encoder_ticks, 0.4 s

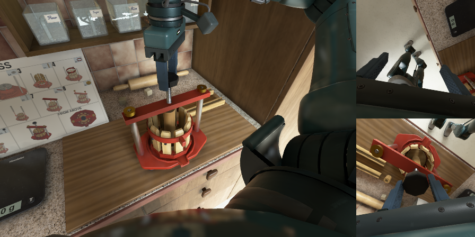R joints 129 57 -107 114 -65 96 20, 385 -246 1199, 1 0 -100, -57 82 -1, 52. L joints 134 71 -94 127 -55 111 -78, 282 281 1244, 0 0 -100, 65 -76 0, 110. Torso joints 479. Base. Head -38 45. Camera 94 -50 1410, 56 -44 -70, -61 -79 0
3515,2699,828,3344,1303,3141,2280,52,3572,2858,980,3489,1427,3309,1160,110,479,0,0,2048,1617,2556

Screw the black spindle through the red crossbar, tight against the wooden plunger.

3561,2689,767,3342,1321,3115,2798,48,3572,2857,979,3488,1426,3308,1160,110,479,0,0,2048,1618,2555
